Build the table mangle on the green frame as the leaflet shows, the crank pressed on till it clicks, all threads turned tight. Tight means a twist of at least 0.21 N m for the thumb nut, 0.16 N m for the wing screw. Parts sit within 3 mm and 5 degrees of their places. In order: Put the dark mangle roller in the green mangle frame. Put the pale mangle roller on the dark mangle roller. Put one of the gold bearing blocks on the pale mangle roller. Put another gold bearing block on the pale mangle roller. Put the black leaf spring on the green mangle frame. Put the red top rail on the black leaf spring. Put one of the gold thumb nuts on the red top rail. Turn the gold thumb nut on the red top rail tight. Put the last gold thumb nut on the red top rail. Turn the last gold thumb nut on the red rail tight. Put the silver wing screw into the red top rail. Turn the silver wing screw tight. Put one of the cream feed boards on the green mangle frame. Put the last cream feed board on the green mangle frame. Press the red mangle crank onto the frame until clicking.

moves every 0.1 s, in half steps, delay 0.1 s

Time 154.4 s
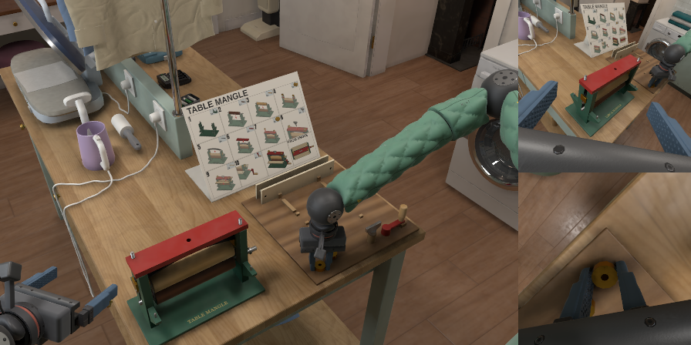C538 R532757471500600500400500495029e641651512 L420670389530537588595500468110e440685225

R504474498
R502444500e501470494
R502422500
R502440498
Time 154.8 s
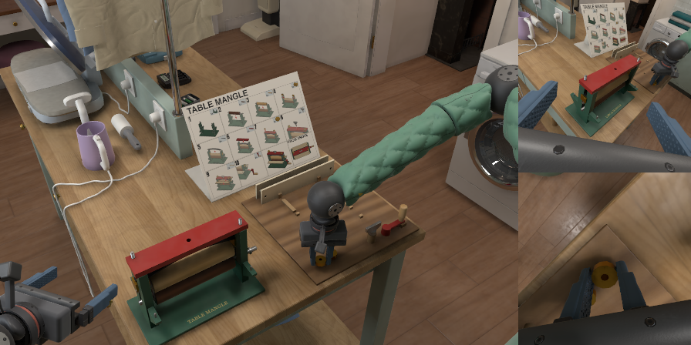C538 R532750471500600500400500495029e643648511 L420670390530537588595500468110e440685225

R504474498
hold
hold
R502500498
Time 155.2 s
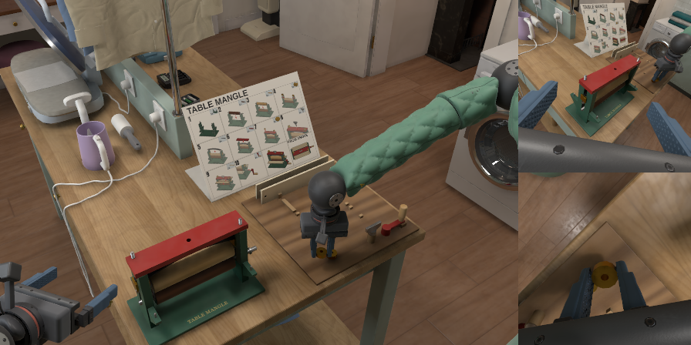C538 R532744471500600500400500495029e644644510 L420670389530537588595500468110e440685225

hold
hold
hold
hold
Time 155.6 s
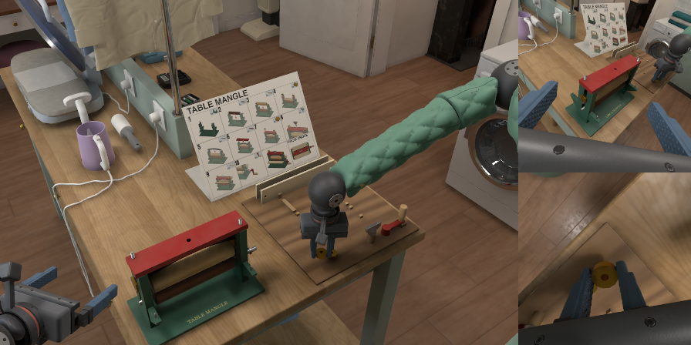C538 R532745471500600500400500495029e644645510 L420670389530537588595500468110e440685225

hold
hold
R502498500
R502498500
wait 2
R504450500
R504404500e513458489
